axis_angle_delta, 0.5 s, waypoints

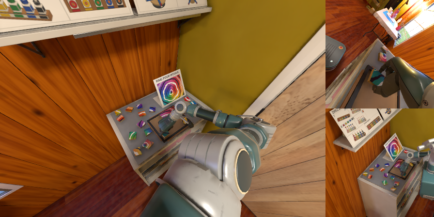R 298 -354 913, 16 -3 -99, 31 95 2, 26, tips 15 19 125, 15 74 126, 7 45 63, -10 42 56, -22 42 51. Base. Head -53 49. Camera 97 -68 1556, 40 -52 -76, -80 -60 0

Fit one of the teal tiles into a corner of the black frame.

position: -0.1 0.1 -0.4; rotation: 0.70 -0.71 0.00 0.5; gripper: 1.1; thumb: 0.2 0.9 -0.2; index: 0.1 -0.9 -0.1; middle: 0.0 0.0 0.0; ring: 0.0 0.1 0.0; little: 0.0 0.0 0.0
base: 0.0 0.0 0.0
head: 0.1 -0.1
